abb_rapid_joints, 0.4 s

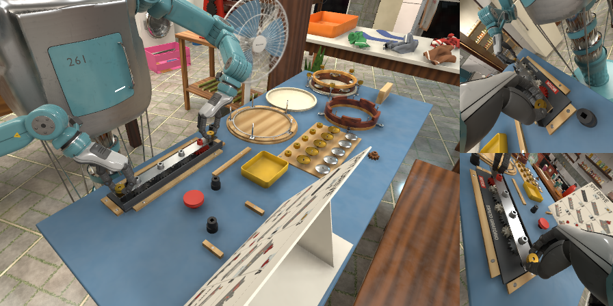R joints 17 43 -47 133 21 -71 28, 341 -122 57, 0 0 -100, 82 57 0, 16, tips 14 30 124, 24 61 125, 6 62 125. L joints 33 59 -49 111 91 -65 -63, 346 219 56, 0 0 -100, 11 99 0, 16, tips 16 -31 124, 24 -63 125, 6 -62 125. Torso joints 356. Base. Camera 883 -347 560, -50 62 -60, 77 63 1
T_ROB_R: MoveAbsJ [16.9,42.6,-47.4,133.1,21.1,-70.7,28.4], vmax, fine, tool0;
T_ROB_R: g_MoveTo 16.2;
T_ROB_R: Set_thumb [14.3,29.9,123.6];
T_ROB_R: Set_index [23.7,60.6,125.1];
T_ROB_R: Set_middle [5.7,61.5,124.7];
T_ROB_L: MoveAbsJ [32.8,58.8,-48.9,110.8,90.5,-65.1,-62.6], vmax, fine, tool0;
T_ROB_L: g_MoveTo 16.2;
T_ROB_L: Set_thumb [15.8,-31.3,123.6];
T_ROB_L: Set_index [24.1,-63.0,124.7];
T_ROB_L: Set_middle [5.6,-61.9,124.7];
Set_torso [356.3];
Set_base [0.0,0.0,0.0];

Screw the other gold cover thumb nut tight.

T_ROB_R: MoveAbsJ [8.5,22.2,-47.2,132.8,-14.7,-99.2,56.6], vmax, fine, tool0;
T_ROB_R: g_MoveTo 1.6;
T_ROB_R: Set_thumb [18.0,55.3,114.0];
T_ROB_R: Set_index [21.2,47.0,120.2];
T_ROB_R: Set_middle [5.4,49.2,119.2];
T_ROB_L: MoveAbsJ [45.8,46.0,-56.5,97.8,94.2,-93.8,-97.7], vmax, fine, tool0;
T_ROB_L: g_MoveTo 1.2;
T_ROB_L: Set_thumb [17.6,-56.4,113.9];
T_ROB_L: Set_index [22.0,-51.6,120.9];
T_ROB_L: Set_middle [5.5,-50.4,119.6];
Set_base [-0.1,0.0,0.0];
